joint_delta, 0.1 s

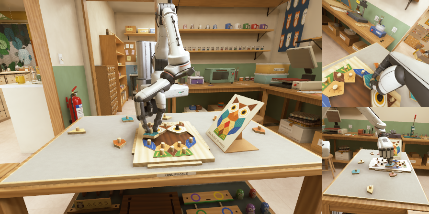R joints 20 36 99 -74 52 112, 622 -352 887, 14 -8 -99, -15 -99 6, 1, tips 22 49 176, 23 79 179, 9 63 92, -14 60 81, -31 59 74. Torso joints 545. Base. Camera 1107 -564 1119, -85 45 -27, 48 88 -1

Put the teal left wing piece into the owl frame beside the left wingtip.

R500502503498497505499t500507498i501494498m500500500r500500500l501500500 B500500500
